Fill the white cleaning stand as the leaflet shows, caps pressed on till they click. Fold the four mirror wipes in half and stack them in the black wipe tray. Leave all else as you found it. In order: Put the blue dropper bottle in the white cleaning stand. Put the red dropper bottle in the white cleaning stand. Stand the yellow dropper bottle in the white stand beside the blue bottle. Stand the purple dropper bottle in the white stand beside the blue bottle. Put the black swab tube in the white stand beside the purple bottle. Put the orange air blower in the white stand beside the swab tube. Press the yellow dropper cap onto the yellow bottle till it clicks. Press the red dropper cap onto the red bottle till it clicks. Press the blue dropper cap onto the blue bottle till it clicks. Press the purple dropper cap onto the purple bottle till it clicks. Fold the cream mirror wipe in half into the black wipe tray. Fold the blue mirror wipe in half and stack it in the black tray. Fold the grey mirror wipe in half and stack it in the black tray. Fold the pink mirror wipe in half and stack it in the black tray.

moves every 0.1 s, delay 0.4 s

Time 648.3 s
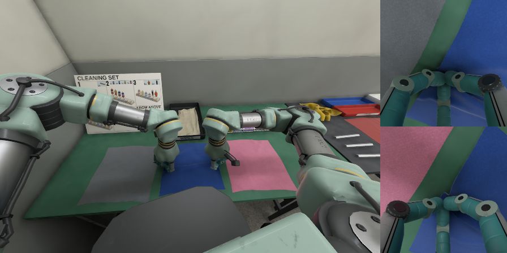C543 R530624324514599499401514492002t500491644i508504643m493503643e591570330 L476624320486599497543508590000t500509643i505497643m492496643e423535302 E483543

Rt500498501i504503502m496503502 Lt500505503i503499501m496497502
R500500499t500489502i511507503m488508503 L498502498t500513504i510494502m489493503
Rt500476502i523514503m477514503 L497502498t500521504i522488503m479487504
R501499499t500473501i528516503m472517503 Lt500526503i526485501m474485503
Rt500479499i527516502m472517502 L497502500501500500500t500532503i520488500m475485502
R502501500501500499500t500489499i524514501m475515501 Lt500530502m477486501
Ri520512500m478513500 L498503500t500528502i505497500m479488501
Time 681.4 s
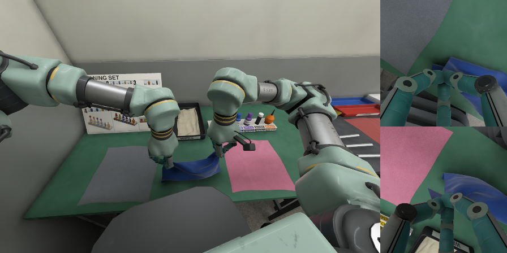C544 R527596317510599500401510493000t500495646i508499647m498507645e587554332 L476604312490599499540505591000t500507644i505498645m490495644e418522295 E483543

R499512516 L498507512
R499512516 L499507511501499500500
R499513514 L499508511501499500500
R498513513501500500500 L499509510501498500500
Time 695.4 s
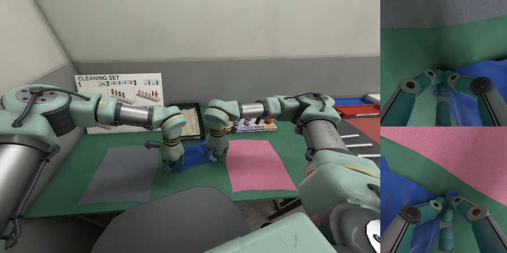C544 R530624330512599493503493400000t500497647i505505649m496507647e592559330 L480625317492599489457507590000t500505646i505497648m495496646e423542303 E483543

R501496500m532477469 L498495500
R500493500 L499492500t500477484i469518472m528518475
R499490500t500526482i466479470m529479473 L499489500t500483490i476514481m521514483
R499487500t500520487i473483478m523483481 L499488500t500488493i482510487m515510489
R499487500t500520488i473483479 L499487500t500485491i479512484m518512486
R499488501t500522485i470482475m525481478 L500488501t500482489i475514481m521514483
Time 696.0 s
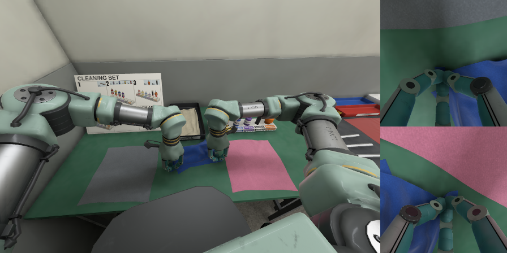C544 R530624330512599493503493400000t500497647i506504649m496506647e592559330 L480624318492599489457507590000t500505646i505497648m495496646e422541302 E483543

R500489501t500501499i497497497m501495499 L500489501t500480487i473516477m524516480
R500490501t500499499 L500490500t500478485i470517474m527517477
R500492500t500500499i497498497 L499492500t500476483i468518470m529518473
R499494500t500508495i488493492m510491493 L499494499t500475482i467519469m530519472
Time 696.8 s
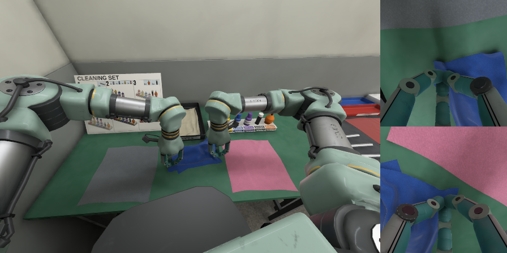C544 R531616332512599493503493400000t500494648i507504648m495505648e594554331 L481616320492599489457507590000t500505646i505497648m495496646e423535302 E483543

Rt500503498i494497497m504496497 Lt500499498
Ri494498497m504496497
Ri494497496m505496497
Rt500505498i493497496
Rm506496497
Rm506496496 L499500498
Rt500504497 L499502497
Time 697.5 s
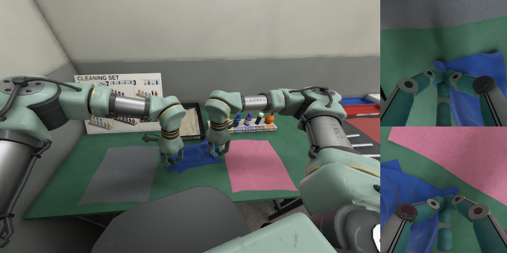C544 R531616332512599493503493400000t500494647i507504648m494505648e594554331 L481616320492599489457507590000t500508646i506496648m493496646e423535302 E483543

L499504495
Ri493497496 L498506494
L498507494
L498508494
L499509496
Rm505496497 L499509497
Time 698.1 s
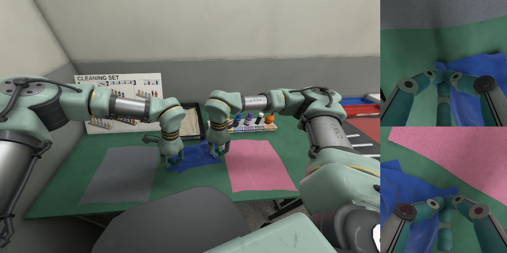C544 R531616332512599493503493400000t500493647i507504648m495505647e594554331 L481617319492599489457507590000t500508646i506496648m493496646e423536303 E483543

L500508498
L500507498
L500505498
Ri494497496 L499503499t500496499
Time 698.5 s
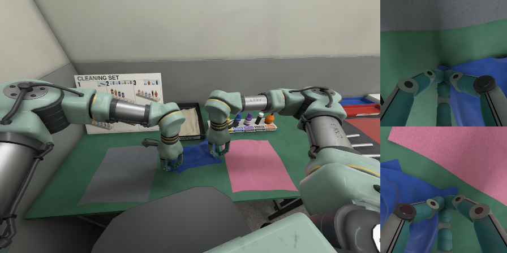C544 R530617331512599493503493400000t500493647i507504648m495505647e592555330 L479622316492599489457507590000t500508646i506496647m493496646e421540301 E483543

L499501499t500492496i489505493m509506494
Lt500483491i478512484m520512485
Li478512484
Lt500488494i483510489m515509490
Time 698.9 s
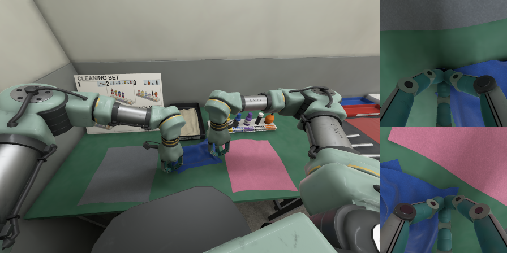C544 R531616332512599493503493400000t500493647i507504648m494505647e594554331 L481623317492599489457507590000t500508646i506496648m493496646e423540303 E483543

Rt500504498 Lt500488494
L499499499
L498499498m516509490
L497499498i482511488
Ri494497497 L495499497t500487494
L493499496
L491499495
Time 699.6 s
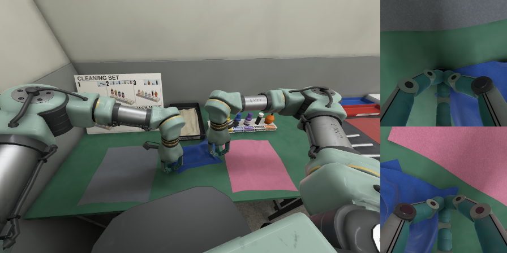C544 R531616332512599493503493400000t500493646i507504647m495505647e594554331 L481623317492599489457507590000t500506646i505496647m494496646e423540303 E483543

L490499495
L490499495
L490499495t500488493
L491499495
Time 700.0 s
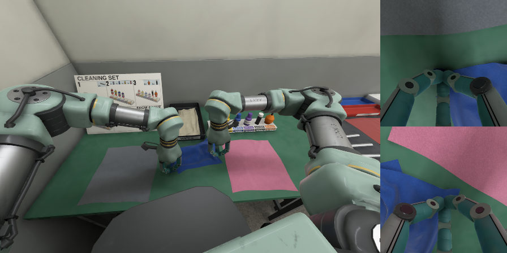C544 R531616332512599493503493400000t500493646i507504647m495505647e594554331 L479623316492599489457507590000t500505647i505496648m494496646e421540303 E483543

L492499496
Rt500503498 L494499496
Rm504497497 L495499497
hold
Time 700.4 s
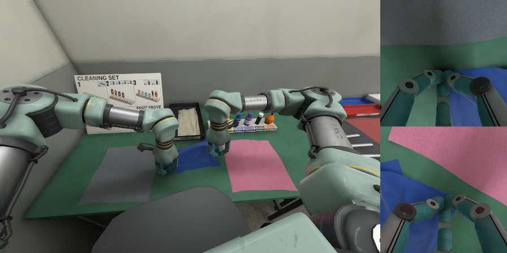C544 R530617331512599493503493400000t500493646i507504647m495505647e592555330 L474624314492599489457507590000t500505646i505496648m494496646e416541300 E483543

Ri494498497
hold
hold
R498498499t500501499i497499498m502498498 L500498499t500492494i486510489m513508491
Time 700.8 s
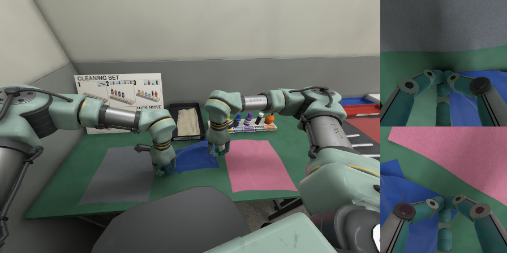C544 R530617331512599493503493400000t500493646i507504647m494505647e592555330 L472624313492599489457507590000t500505646i505496648m494496646e415541299 E483543

R497497498t500488501i508506500m491505500 L500496499t500506499i501501496m499500497
R495496498t500476501i520513500m479512501 L500494499t500523501i518491499m482491500
R494495497t500474500i523514500m476513500 L500493499t500526501i523487500m477487501
R493495497t500482499 L500492499t500521501i521488501
R494494496t500492499 L500491499
R495495497t500498500i503501500m497501500 L499490499
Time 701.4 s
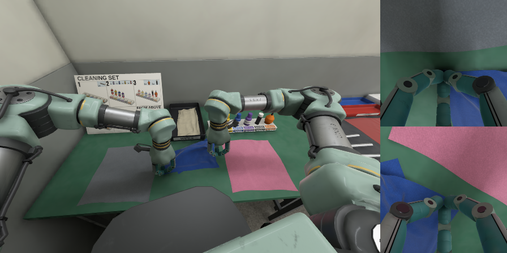C544 R529616331512599493503493400018t500482647i514509647m487509647e592554330 L472624313492599489457507590006t500513646i509495645m491495645e415540299 E483543

R497495497 L499490499
R498496497 L500489499
R499496497t500501500i499500500 L500490499
R500496497i499499500m501499500 L500490499
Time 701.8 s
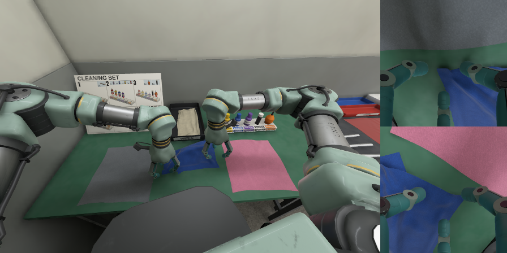C544 R527615330512599493503493400055t500464646i531518647m470518647e590554331 L472621313492599489457507590051t500534647i529483646m471484647e415538299 E483543

R500496497 L500490498
L500490498
R500497498 L500490498
R500497498 L500491498
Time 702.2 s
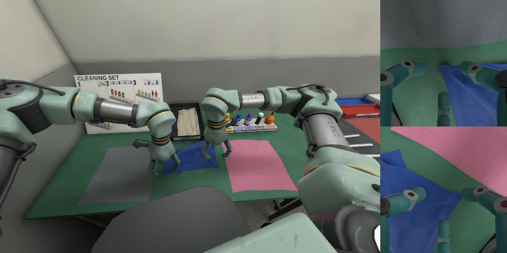C544 R527614329512599493503493400054t500465646i530518647m470518647e589553331 L473618313492599489457507590052t500534647i529483646m471483647e415536298 E483543

L500492498
L500494497
L500495498
hold
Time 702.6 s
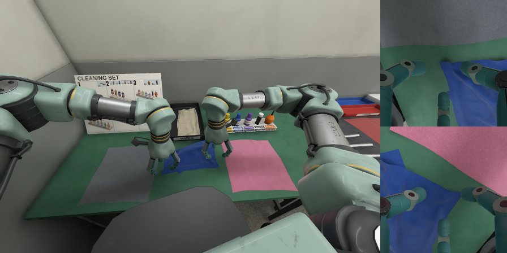C544 R527613329512599493503493400053t500465646i530517647m471517647e590553331 L473615313492599489457507590052t500534647i530483646m471483647e414534298 E483543

hold
hold
hold
R500498498
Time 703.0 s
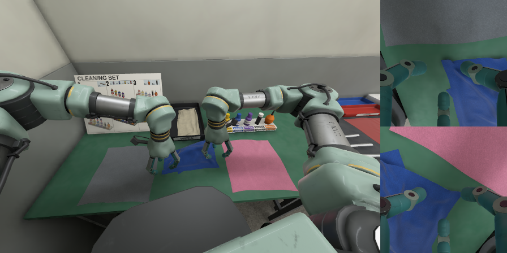C544 R527613329512599493503493400053t500465646i530517647m471517647e590553331 L473613313492599489457507590052t500534647i530483646m471483647e414533297 E483543

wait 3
R499500497500501500500 L500500499500501500500
R498502495500503500500 L500502500
R498504492500505500500 L501504501500501500500
R498506490500506500500 L502506503500501500500
R498508489500507500500 L503508503500502500500
R498509489500508500500 L503510503
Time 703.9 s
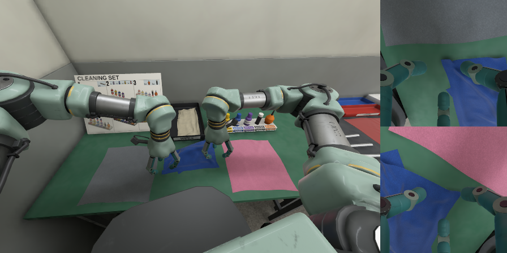C544 R527613328512599493502493400053t500465646i530517647m471517647e590553331 L473613313492599489457507590052t500534647i530483646m471483647e415533297 E483543

R498510490500509500500 L502511502500502500500
R498510492500509500500 L502511501500502500500
R498511494500508500500 L501511501
R499511496500507500500 L501511500501502500500
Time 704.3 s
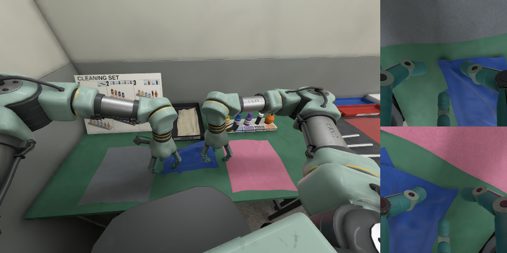C544 R526617325511599492494493400053t500465646i530517647m471517647e590556331 L474616314491599489459507591052t500534647i530483646m471483647e416535299 E483543

R499511497500505500500 L500511500
R500510499 L499509499
R500507499 L499507499
R500505499 L499505499
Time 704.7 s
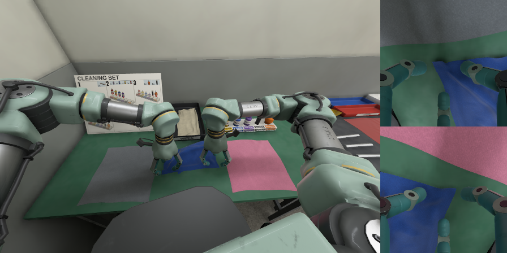C544 R526621323510599491484492402053t500465646i530517647m471517647e590560331 L475621315491599489461507592052t500534647i530483646m471483647e418538300 E483543

hold
hold
hold
Rt500506501m509495501 Lm499499500
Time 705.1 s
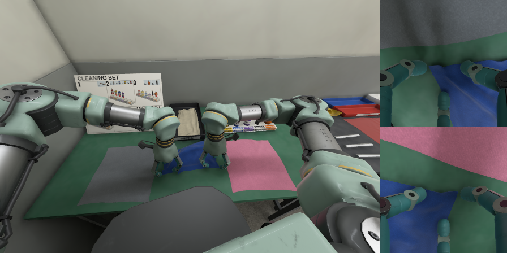C544 R526624323510599490481492402053t500465646i530517647m471517647e590562331 L475624315491599489462507592052t500534647i530483646m471483647e418540300 E483543

Rt500512502
R500501498500500499500m509494500
Rm510493499
R501502498m511493498 Lt500501499
Rt500503499m505497499
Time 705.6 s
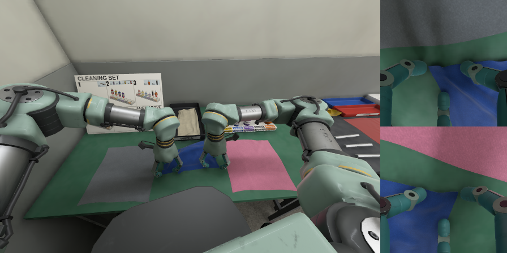C544 R526624323510599491481493402050t500468647i530517647m472517647e590563331 L475624316491599490462506592052t500534647i530483646m471483646e418540300 E483543

Rt500503499m500500499 Lm499500501
Rm498501500
Lt500499500i497502499m502502500
Lt500495499i492504498m506504498
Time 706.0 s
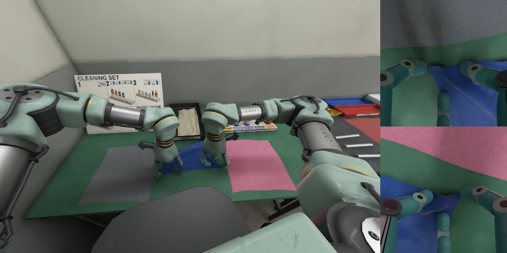C544 R526624324510599492481494402036t500475648i530517647m484509647e590562331 L475624316491599490462506592052t500534646i530483646m471483646e418540300 E483543

Lt500494499i491505498m508505498
L499500498
Lt500497500i498501500m503502500
L500499498t500505502i508495502m493496502
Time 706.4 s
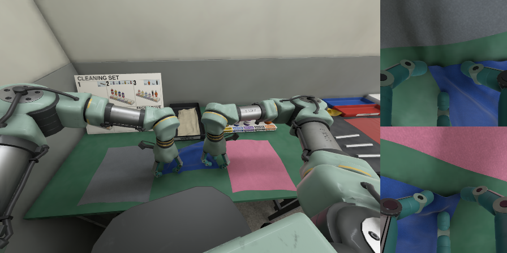C544 R526624324510599492481494402036t500476648i530517647m483510646e590562331 L475624315491599489462507592048t500533646i527485646m472484646e418541300 E483543

Lt500506502
Lt500507502
Lt500507501m495497501
Lt500506501i501500500
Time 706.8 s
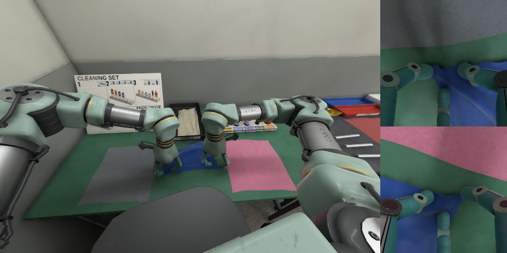C544 R526624323510599492481494402036t500476648i530517647m483510646e590562331 L475624315491599489462506592039t500529645i523487645m477487645e418541300 E483543

Lm496498501
Lt500505501m496498501
Lm495498501
R499501498
Lm495498501
